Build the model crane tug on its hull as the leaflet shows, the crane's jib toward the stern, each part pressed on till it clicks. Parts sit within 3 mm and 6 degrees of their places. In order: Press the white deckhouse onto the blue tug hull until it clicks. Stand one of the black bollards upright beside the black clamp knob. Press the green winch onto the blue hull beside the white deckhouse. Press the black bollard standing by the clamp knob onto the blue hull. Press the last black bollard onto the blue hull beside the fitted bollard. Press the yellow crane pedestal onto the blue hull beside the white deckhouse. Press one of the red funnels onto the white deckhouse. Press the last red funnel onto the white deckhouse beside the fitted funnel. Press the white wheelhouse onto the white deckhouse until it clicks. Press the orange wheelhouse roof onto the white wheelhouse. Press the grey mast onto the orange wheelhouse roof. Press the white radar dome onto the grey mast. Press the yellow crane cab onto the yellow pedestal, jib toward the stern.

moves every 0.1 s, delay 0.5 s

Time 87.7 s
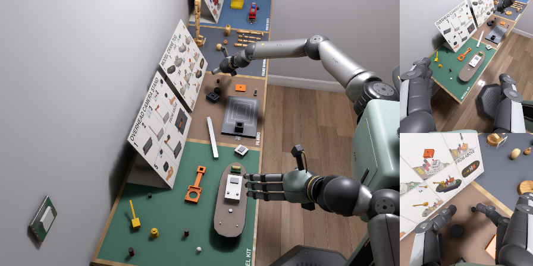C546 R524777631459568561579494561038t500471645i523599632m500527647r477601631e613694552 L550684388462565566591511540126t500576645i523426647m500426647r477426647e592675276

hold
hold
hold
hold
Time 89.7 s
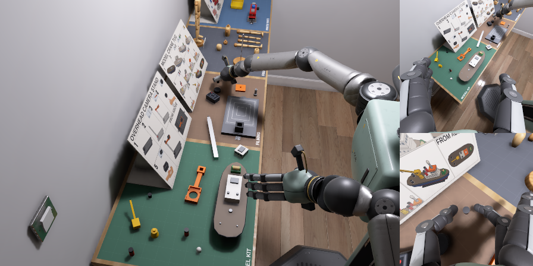C546 R526790633459568561580494560029t500475644i523600631m500522646r477598633e608703549 L550684388462565566591511540126t500576645i523426647m500426647r477426647e592675275

Rm500499500r500505496
R501498499501500500500t500504500m500495500
Rt500505500m500495500
R502498498t500505500m500495500
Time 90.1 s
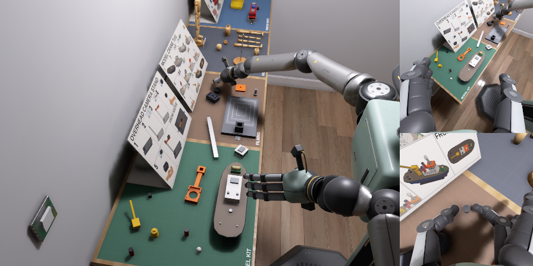C546 R526791633459567561580494560025t500477644i523603629m500520646r477598633e608703549 L550684388462565566591511540126t500576645i523426647m500426647r477426647e592675275

Rt500505500m500495500
R501498499t500505500m500495500
Rt500505500m500495500
Rt500505500m500495500
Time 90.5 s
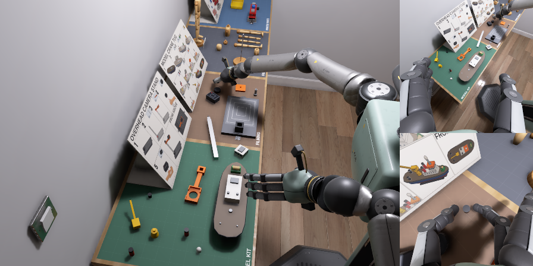C546 R526791633459567562580494560022t500478645i523603629m500518646r477602630e608703549 L550684388462565566591511540126t500576645i523426647m500426647r477426647e592675275

Rt500505500m500495500
Rt500505500m500495500
Rt500505500m500495500
Rt500505500m500496500
